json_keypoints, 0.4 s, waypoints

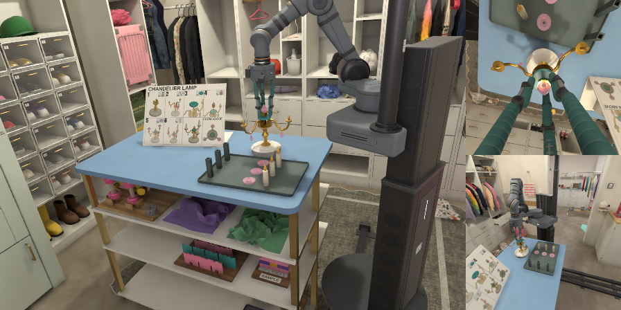R 456 162 179, 1 1 -100, 12 99 1, 37. Base. Camera -483 1107 599, 71 -57 -41, -65 -75 -9
{"arm": {"points": [454.5, 161.2, 298.9, 452.8, 133.9, 178.7, 459.5, 190.1, 179.1]}, "base": [0.0, 0.0, 0.000]}

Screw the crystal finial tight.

{"arm": {"points": [454.9, 162.3, 298.0, 475.2, 141.3, 178.2, 437.0, 183.0, 177.8]}, "base": [-0.1, 0.1, 0.000]}
